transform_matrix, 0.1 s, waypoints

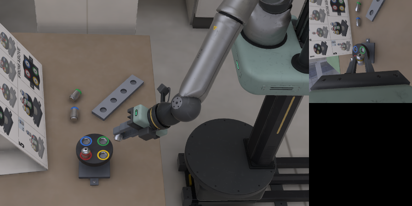R 541 445 138, 68 -17 -71, -73 -7 -68, 23. Camera 614 1301 1273, -11 -64 -76, -99 7 9
matrix: -0.064 -0.727 0.684 0.541 -0.983 -0.071 -0.167 0.445 0.170 -0.683 -0.710 0.138; gripper: 0.023

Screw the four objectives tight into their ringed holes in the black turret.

matrix: 0.183 -0.640 0.747 0.552 -0.758 -0.576 -0.308 0.470 0.627 -0.510 -0.590 0.133; gripper: 0.014
